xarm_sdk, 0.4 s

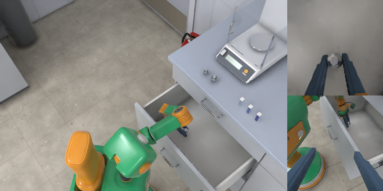R 307 -40 384, -25 71 -66, 95 32 -1, 80. L 274 387 56, 48 -4 -88, -10 -100 -1, 28. Camera 250 -373 1627, -13 52 -84, 99 14 -6
right.set_servo_cartesian([307.1, -40.4, 383.9, -179.3, -49.1, 108.0])
right.set_gripper_position(850)
left.set_servo_cartesian([273.7, 386.8, 56.4, -179.6, -28.5, -5.9])
left.set_gripper_position(297)

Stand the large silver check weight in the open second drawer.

right.set_servo_cartesian([306.7, -41.1, 377.9, -179.3, -49.1, 108.1])
left.set_servo_cartesian([273.7, 386.4, 51.4, -179.7, -28.6, -5.8])
left.set_gripper_position(192)
